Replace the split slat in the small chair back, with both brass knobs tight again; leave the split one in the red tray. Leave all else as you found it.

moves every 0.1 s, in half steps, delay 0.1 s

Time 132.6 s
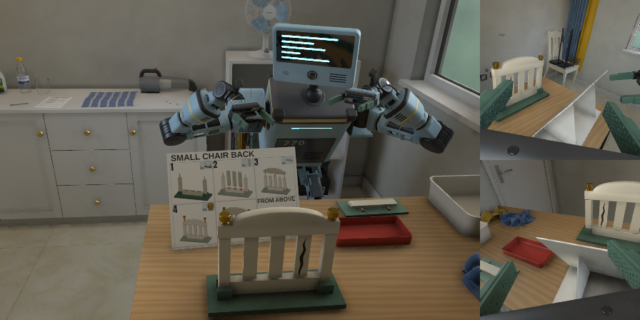C526 R522624576558529423422491438110e436658641 L591605580427506432433507574110e694647616

hold
R500496500 L500496500
R500488502e498488502 L500488502e503484505
R500478502e499478506 L500478502e506472509
R500468502e499468506 L500468502e507462511
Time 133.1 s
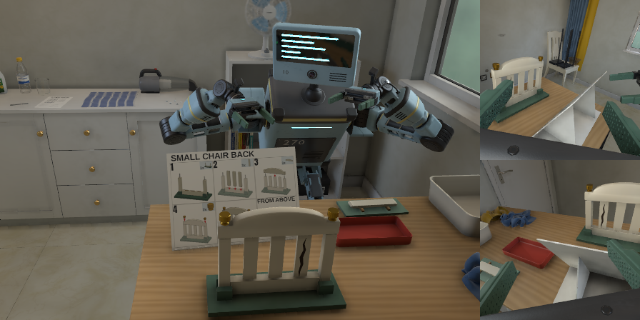C526 R522622576558528423422491438110e436657641 L591604581427506432433507574110e694646616

R500460500e501462504 L500460502e505456511
R500452500e502456500 L500452500e503448512
R500444500498500500500e503452495 L500446500e503442512
R500448500e503458493 L500450500498500500500e500448510
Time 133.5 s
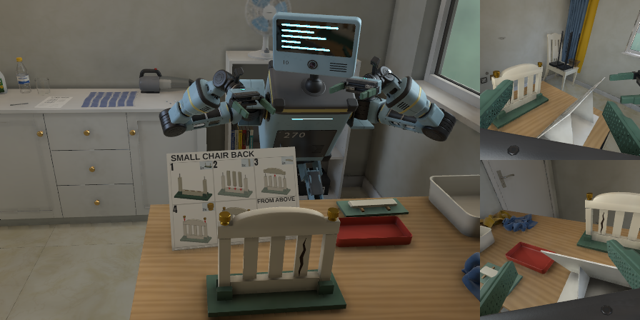C526 R522612576558528423422490438110e436648641 L591594581427506432433507574110e695636618

R500460500e503466497 L500460502e502460508
R500460500e504464499 L500460500e500458508
R500458500e502462500 L500458500e500454508
R500456500e503462497 L500456500e500452508
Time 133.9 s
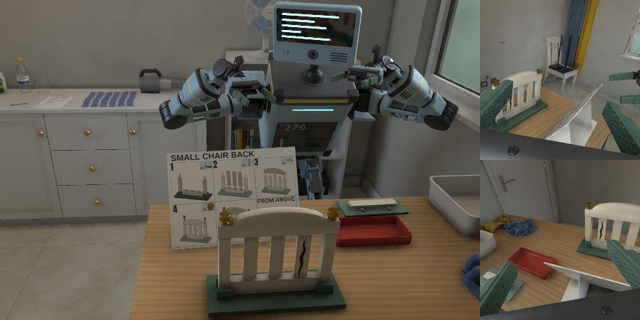C526 R522602576558528423422490438110e437640640 L591584581427505432433508574110e696626620

R500456500e503462497 L500456500e500454508
R500454500e502458500 L500454500e502452508
R500454500e502460500 L500454500e502452510
R500456502e502460500 L500456502e502452510
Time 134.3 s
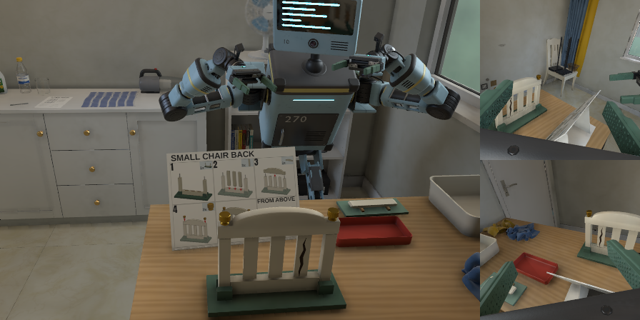C526 R522592576558528423422490438110e438631640 L591574581427505432433508574110e696615622

R500460500e502462502 L500460502e502456510
R500456500e502462502 L500458500e500454510
R500452500e502458502 L500452500e500450510
R500454500e503456503 L500452502e501448512
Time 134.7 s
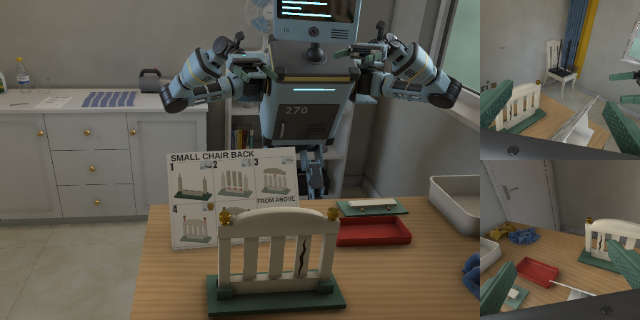C526 R522582576558528423422490438110e438622639 L591564581427505432433508574110e696605624

R500454502e501456506 L500456502e501448514
R500456502e502458508 L500456500e502450516
R500458500e502458510 L500458498e502450518
R500462498e501460514 L500462498e503452522
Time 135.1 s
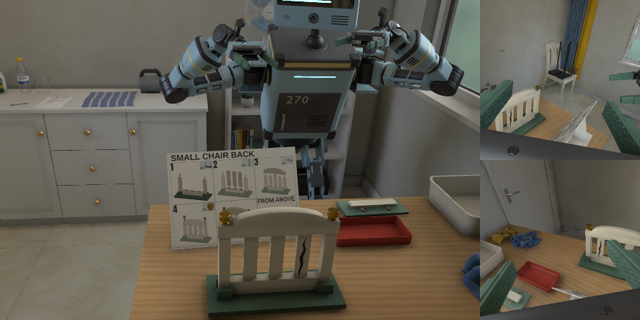C526 R522573577558528423422490438110e439613640 L591554582427505432433508574110e696594627

R500472498e500464518 L502474498e505458523
R499486496e501476512 L501486496e504472518
R501498496502500500500e503492503 L501498494502500500500e502490508
R501502496e503502497 L501502496
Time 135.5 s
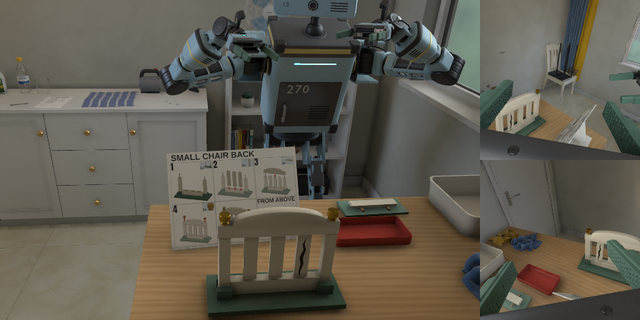C526 R522568576558528423422490438110e439605643 L591550581427506432433507574110e697585632

Re502500498 L500496500
R498498502
hold
L498496502500500500500
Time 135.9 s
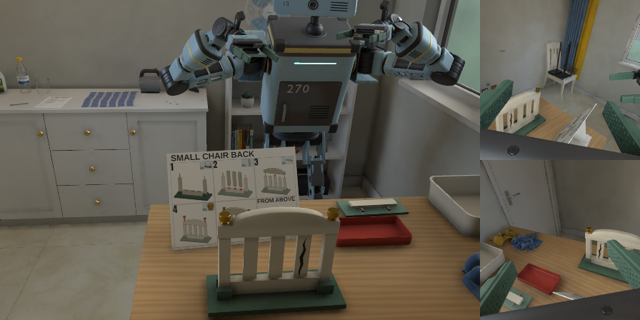C526 R522568576558528424422491438110e440605643 L591550580427506432433507574110e697585632

B501499498
B504497491
B509495481
B513492472
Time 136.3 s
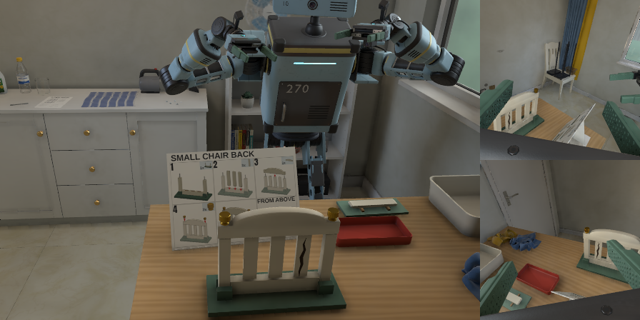C526 R519568576556528422421490439110e439605644 L589550579425506434434507575110e696585630

B517488463
B520485455
R498500498 B524483447
B527481441
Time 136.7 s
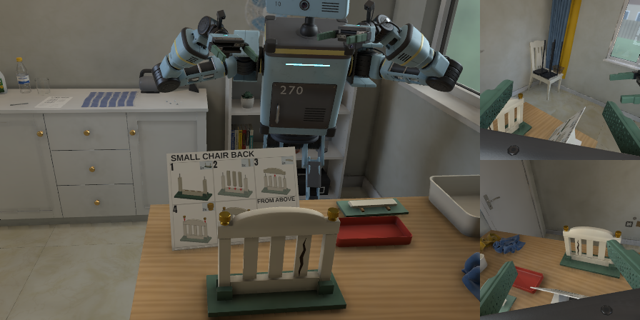C526 R500568575547528416415491449110e430605652 L570550570418506443443507582110e684585610

L500500498 B529479435
B531477429
B533476425
B535475421
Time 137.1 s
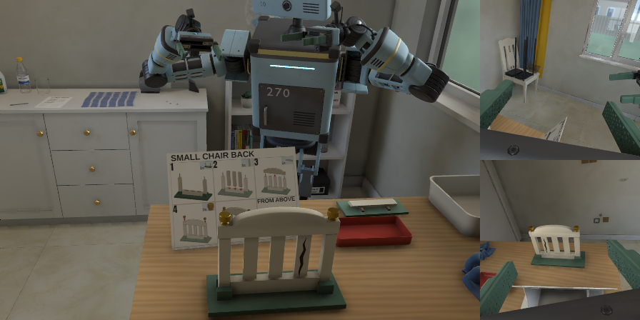C526 R469568579529528409406491467110e415605668 L536550560408506461461507592110e657585578

B536474420
B536473419
B535473419
B535474419
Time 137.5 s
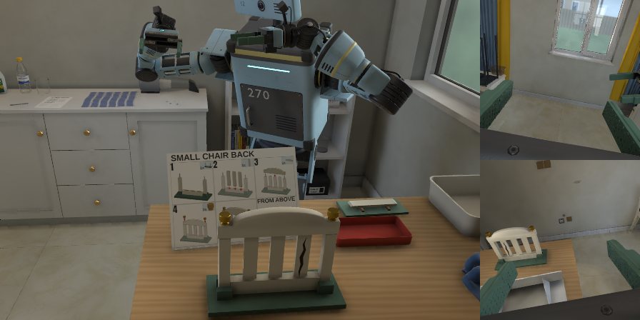C526 R433568592506528404401491491110e403605691 L493550558401506484485507599110e616585546

B534475423
B533476426
B532477429
B529479434
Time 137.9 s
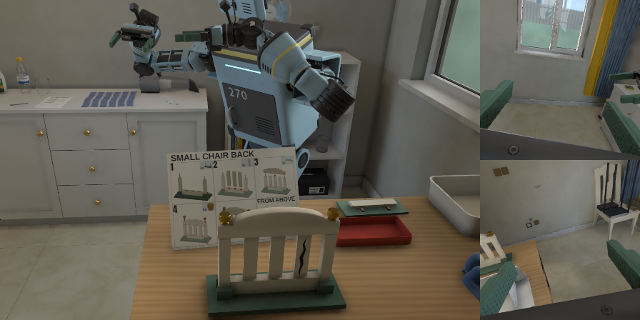C526 R402568613484528405401491514110e396605716 L453550565400506508508507599110e569585525

B526481441
B524483447
B520486455
B517489463
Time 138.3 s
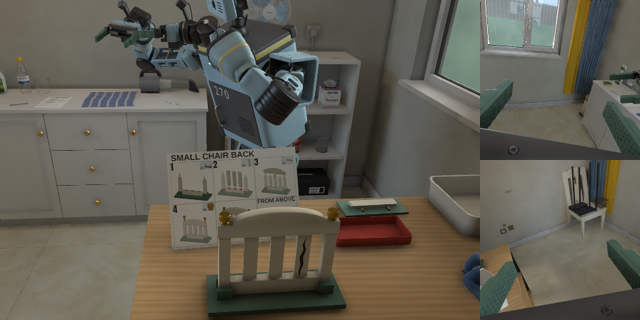C526 R383568633467528410405491531110e395605737 L424550577403506525525507597110e529585517

B513492472
B509494481
B504497491
hold
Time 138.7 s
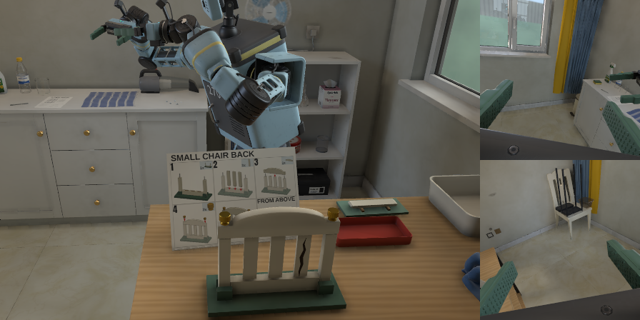C526 R375568642461528413408491538110e396605746 L413550584405506532532507594110e510585516

hold
hold
hold
hold
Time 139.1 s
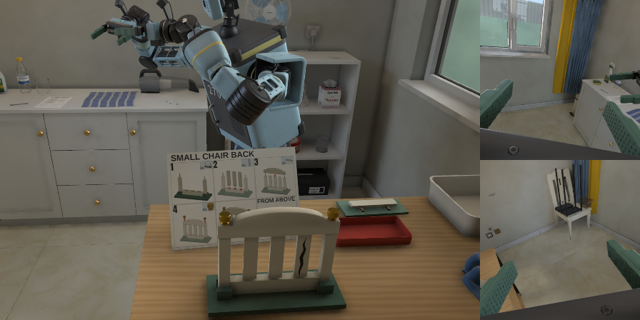C526 R376568642461528413408491538110e396605747 L413550584405506532532507594110e509585516

hold
hold
L515514478503500493460
L528530453507498486460
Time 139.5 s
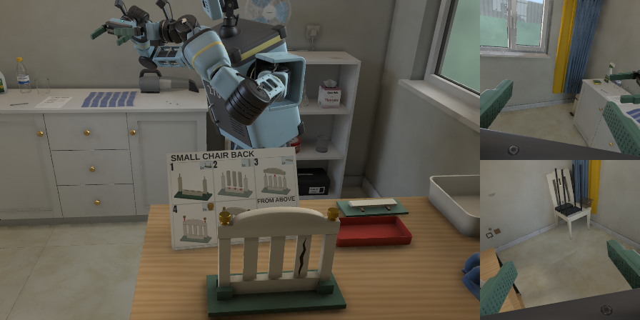C526 R376568642461528413408491538110e396605747 L413550584406507532533507594110e509585516

L543542429512498479460
L555552416514498470460
L559556408515494466500
L559560407516492461500
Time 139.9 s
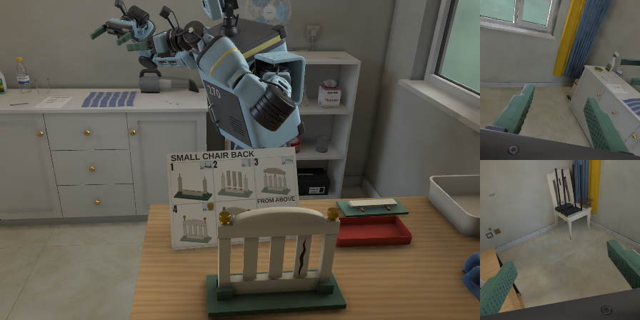C526 R376568642461528412408491538110e396605747 L423560567407521531530492595054e526588512

L559560407517492459500
L560560404519488457500
L562560404518484455500
L562560404518482453500
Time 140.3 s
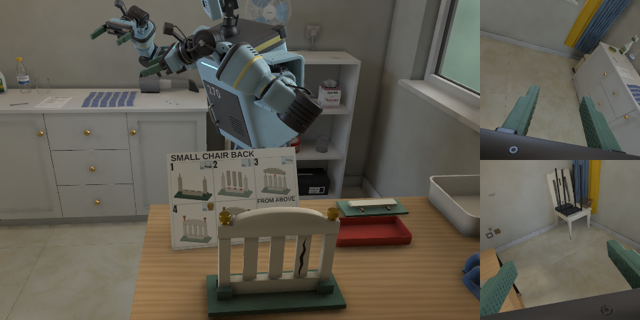C526 R376568642461528412408491538110e396605747 L436573546415544528517472595050e545590512

L562558404516480453500
L562560404516478453500e532494507
L562560404514474454500e522492505
L564558403512472452500e509496502
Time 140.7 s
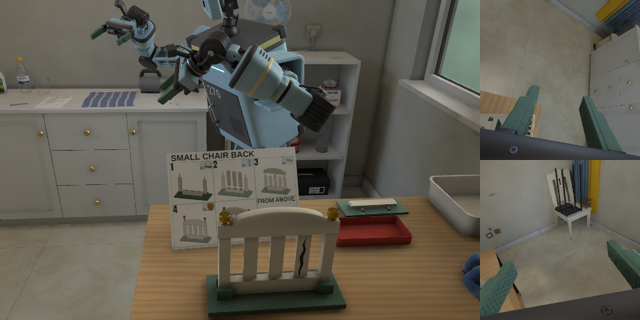C526 R376568642461528413408491538110e396605747 L450586525430568524490459590050e554589514

L564558403510470453500e500498500
L565558401508468453500e496498499
L565556401504468456500
L564556403503468458500
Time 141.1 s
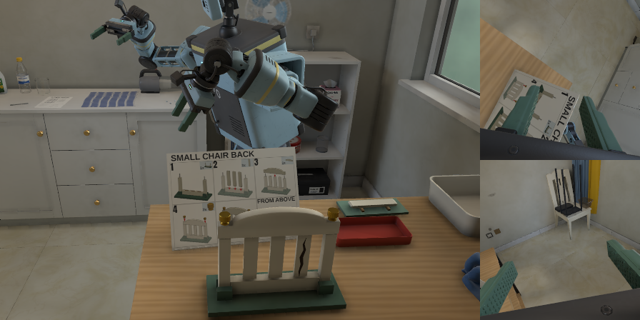C526 R376568642461528413408491538110e396605747 L464598504452586517457461581050e555589515

L564556401499466459500
L564556401497466462500
L564554401496468464500
L562554402494470466500
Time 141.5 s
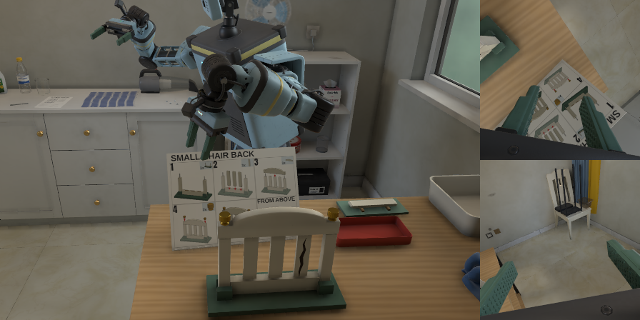C526 R376568642461528413408491538110e396605747 L479610483476597509430476567050e553589514

L560552404491474471500e478498495
L559550407492476473500e476494495
L550540421491480479500e474498494
L536530441493486485500
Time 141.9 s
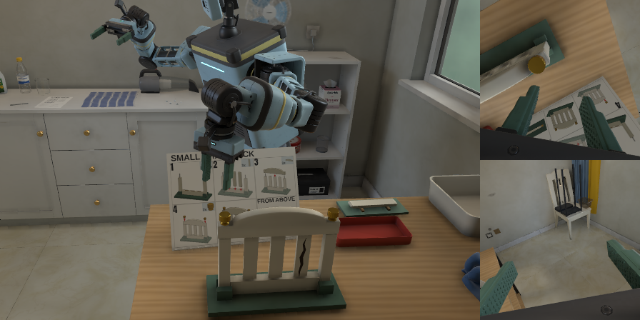C526 R376568642461528413408491538110e396605747 L492622463495600503415494553050e548589513

L519516467494492491500
L505508487
hold
hold
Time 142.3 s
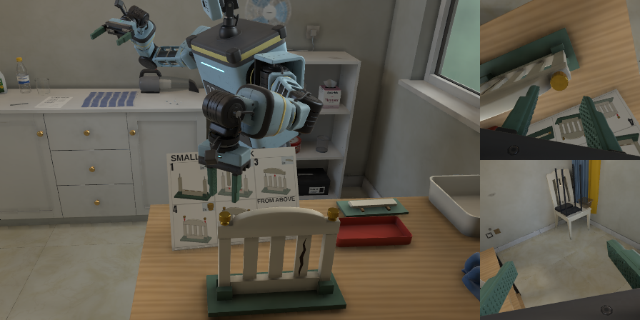C526 R376568642461528413408491538110e396605747 L496625457500600500412500548050e545590512

hold
hold
L500522500500500500490
L500544500
L502552500
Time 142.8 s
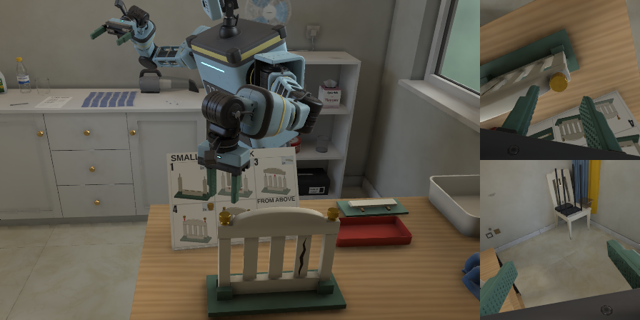C526 R376568642461528413408491538110e396605747 L495626457500600500412500548045e546590513

L502546500
L500538502
L500530502
L500518500
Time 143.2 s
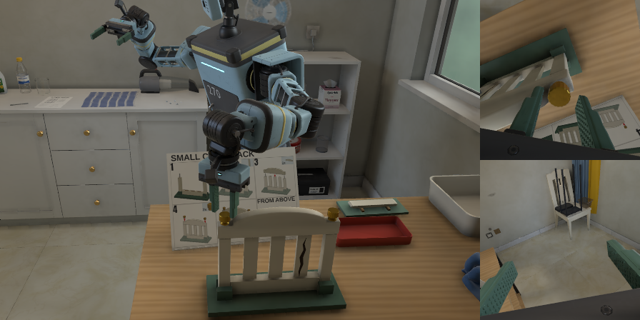C526 R376568642461528413408491538110e396605747 L496637457500600500412500548040e548594513

L500510498500500500476
hold
hold
L498500502
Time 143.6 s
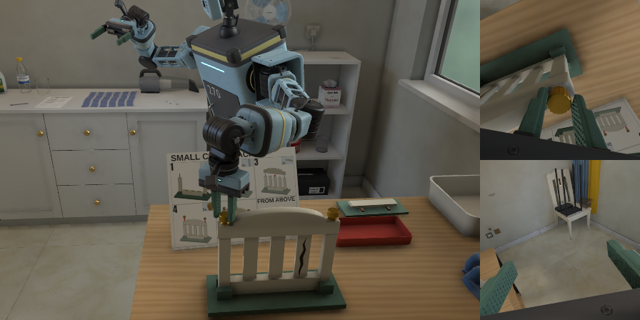C526 R376568642461528413408491538110e396605747 L496639457500600500412500548027e548594513

L498500502500494502500
L498500502500452500500
L498500502498408500500
L498500502498386500500
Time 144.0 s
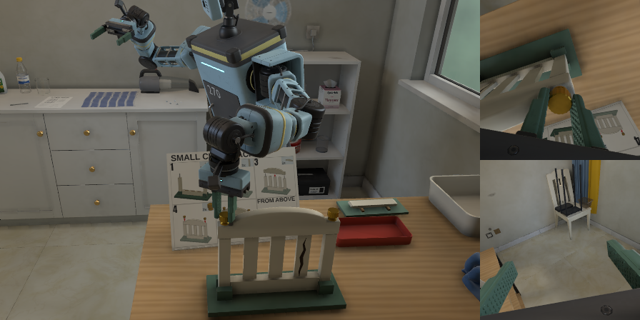C526 R376568642461528413408491538110e396605747 L496639457500600500406500535027e548595513

L498500502498382500500e502496500
L497500503500382500500
L497500503498382500500
L496500501498382500500
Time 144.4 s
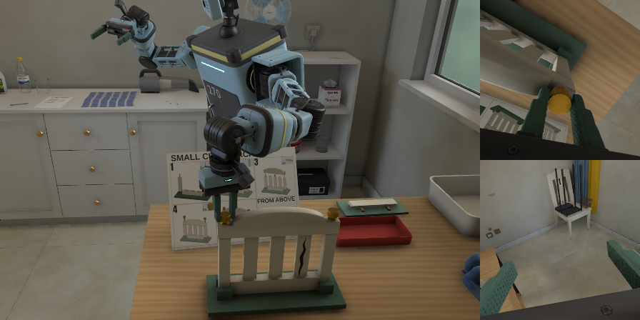C526 R376568642461528413408491538110e396605747 L496639457500600500412500452027e548594513

L496500501498382500500
L496500501498380500500
L496500501498382500500e500494498
L496500501498382500500
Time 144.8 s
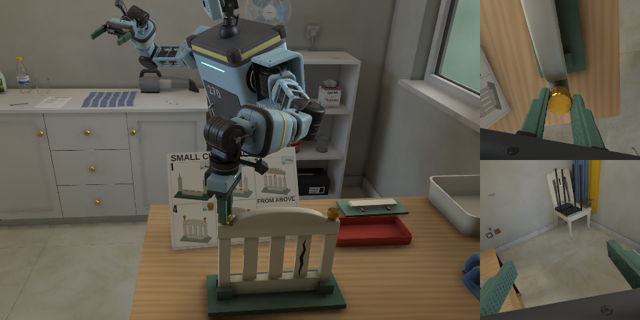C526 R376568642461528413408491538110e396605747 L496639457500600500482500402027e548596513

L496500499496382501500
L496500499496382499500
L496498499498382498500
L496498499498382498500
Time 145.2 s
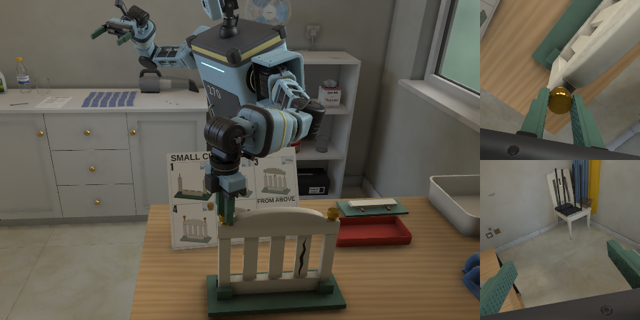C526 R376568642461528413408491538110e396605747 L496639457500600501564500423027e548595513

L496498499496382499500
L496498499496384499500e500496500
L498498498498382498500
L498498498498382498500
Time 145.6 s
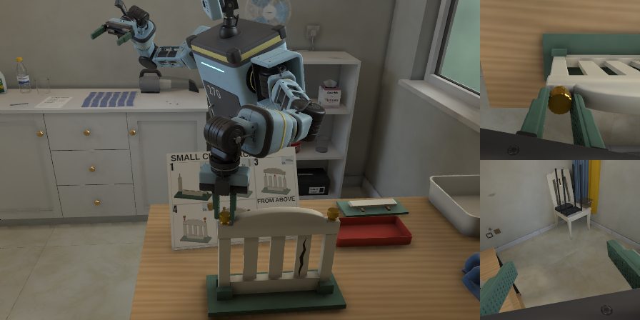C526 R376568642461528413408491538110e396605747 L496639457500600500600500500027e548596513

L498498498498380498500
L498498498498380498500
L498498498498382498500
L498498498498382498500e500496500
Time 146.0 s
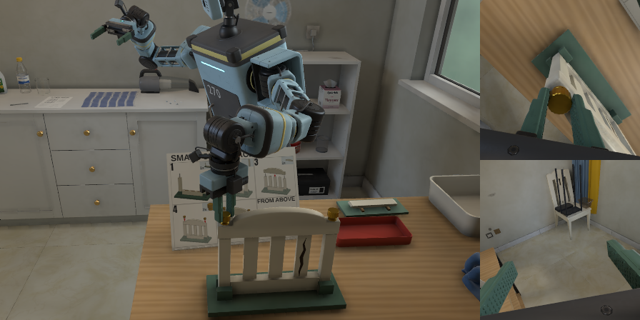C526 R376568642461528413408491538110e396605747 L496639457500600500564500577027e548596513

L498498498498382500500
L500498500498384500500
L500498500498392498500
L498498500498432498500
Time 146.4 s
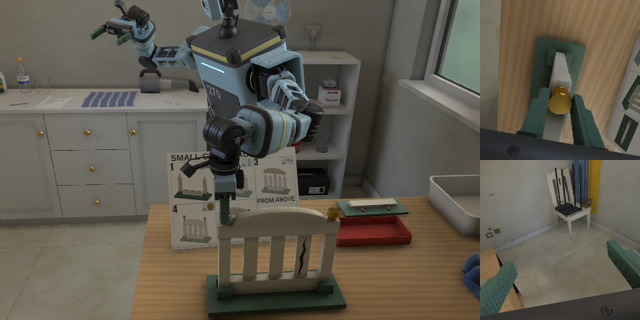C526 R376568642461528413408491538110e395605747 L496639457500600501481499598027e547596513

hold
hold
L498498500498500500500
hold
hold
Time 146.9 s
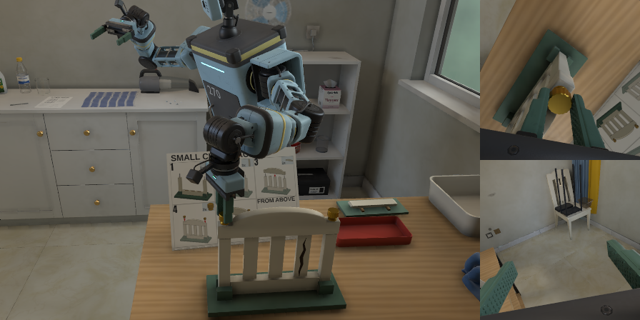C526 R376568642461528413408491538110e395605747 L496639457500600501452499588027e547597513

L498498500498500500511
hold
hold
L502500500
L502502500500510498500
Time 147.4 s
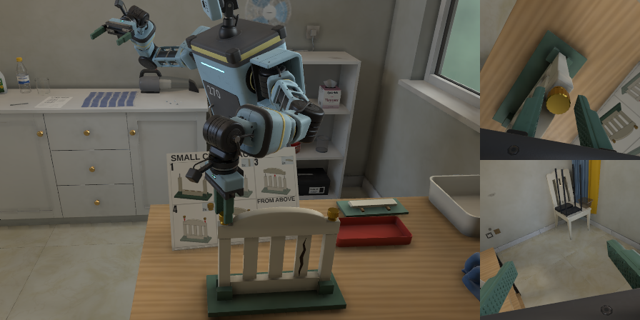C526 R376568642461528413408491538110e395605747 L495639457500600500452500588038e547597513

L502502500500550500500
L500500500502592500500
L500500500502612500500e500492500
L498500500502616500500
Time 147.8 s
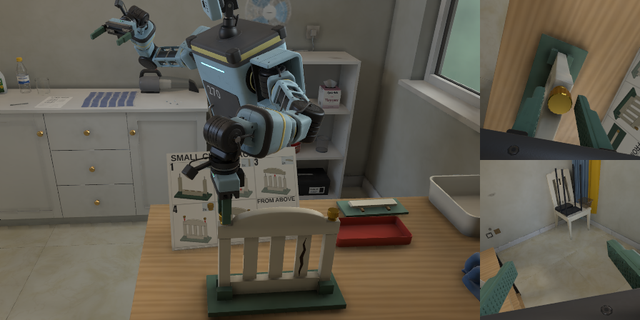C526 R376568642461528413408491538110e395605747 L496639457500600500486500599038e548597513

L502498500500614500500
L502500500502616500500
L502500500502616502500
L498500500502616502500
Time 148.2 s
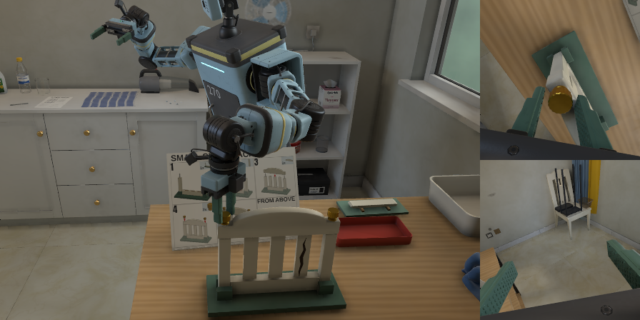C526 R376568642461528413408491538110e396605747 L496639457500600500566500575038e548596513

L500500500502616500500
L500502500502616500500e500494500
L500502500502618500500
L502498500500616500500
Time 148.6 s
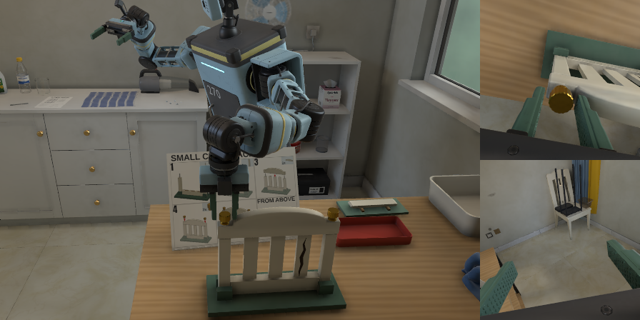C526 R376568642461528413408491538110e396605747 L496639457500600500600500497038e548596513

L500498500500616500500
L500500500502616500500
L500502500502616500500
L500500500502616500500e502494502
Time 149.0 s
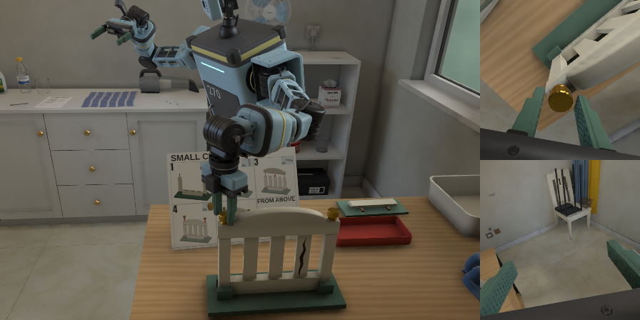C526 R376568642461528413408491538110e395605747 L496639457500600500562500421038e548596513

L500500500502616500500
L500500500502616502500
L500500500502616502500
L500498500500616500500
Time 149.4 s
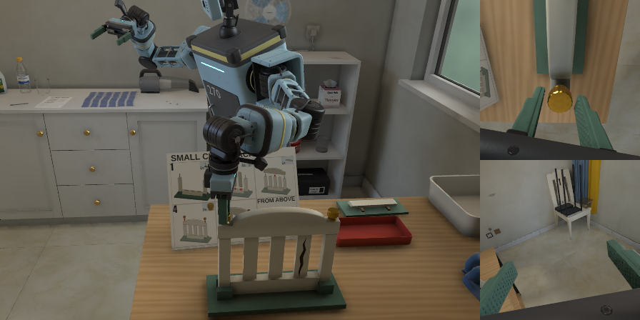C526 R376568642461528413408491538110e396605747 L496639457500600500479500402038e548595513

L500500500500616500500
L500500500502616500500e500492500
L500500500502616500500
L502500500500616502500
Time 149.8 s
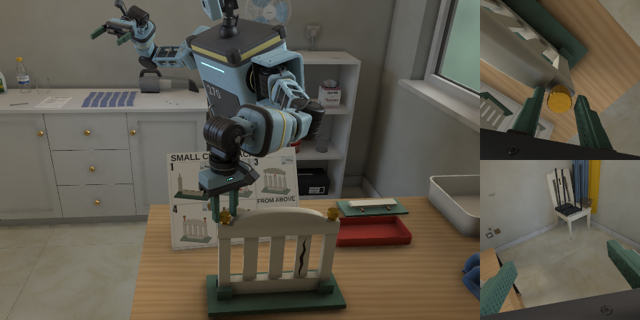C526 R376568642461528413408491538110e396605747 L496639457500600500412500453038e548595513

L502500500502616502500
L500500500502610500500
L500500500500582500500
L500500500500552500478
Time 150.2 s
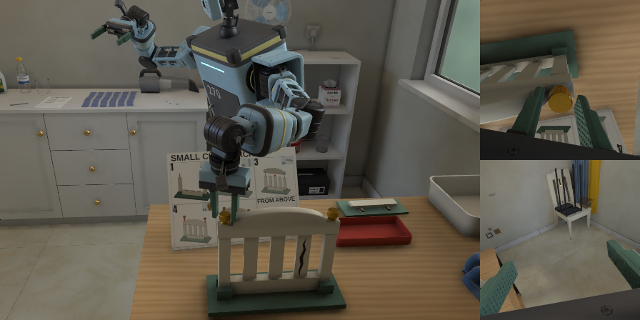C526 R376568642461528413408491538110e396605747 L496639457500600501406500535038e548595513

L500500500500524500500
hold
hold
L500500500500490500500
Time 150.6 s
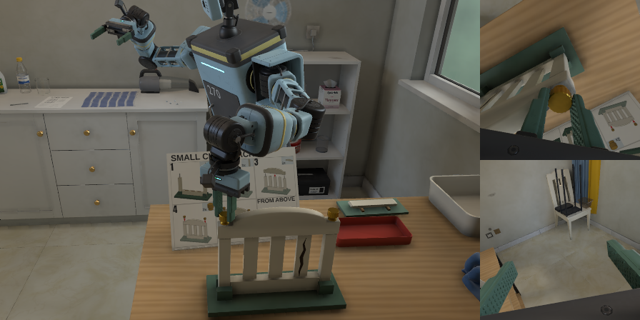C526 R376568642461528413408491538110e396605747 L496639457500600500418500557026e548595513

L500500500500450500500
L500500500498406500500e502496500
L500500500498388500500
L500500500498388500500
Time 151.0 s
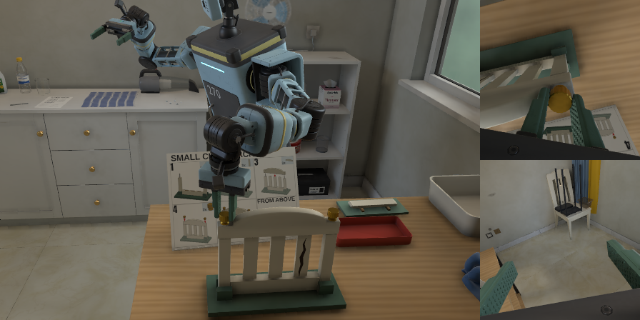C526 R376568642461528413408491538110e396605747 L496639457500600500403500523026e548595513

L500500500498386498500
L500500500498386498500
L500500500498386500500e502496500
L500500500498386500500
